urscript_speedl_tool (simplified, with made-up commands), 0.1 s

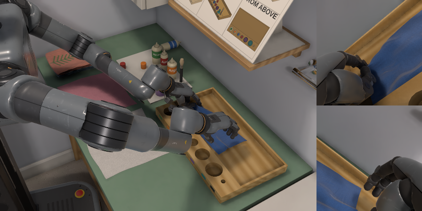R 194 896 800, 23 96 12, 86 -26 44, 44, tips 17 16 124, 26 77 125, 6 77 124, -15 77 121. L 90 971 1001, 4 100 2, -89 4 -46, 0, tips 35 -77 94, 30 -111 121, 6 -40 65, -13 -38 60. Camera 991, -1 69 72, 100 1 0

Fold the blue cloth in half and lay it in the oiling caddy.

right: speedl(in_tool([0.000, 0.000, 0.000, 0.00, 0.00, 0.00]), a=5)
right: rq_move(137)
right: set_thumb([0.000, 0.000, 0.000])
right: set_index([0.000, 0.000, 0.000])
right: set_middle([0.000, 0.000, 0.000])
right: set_ring([0.000, 0.000, 0.000])
left: speedl(in_tool([0.009, -0.023, 0.001, 0.00, 0.00, 0.00]), a=5)
left: rq_move(255)
left: set_thumb([0.000, 0.000, 0.000])
left: set_index([0.000, 0.000, 0.000])
left: set_middle([0.000, 0.000, 0.000])
left: set_ring([0.000, 0.000, 0.000])
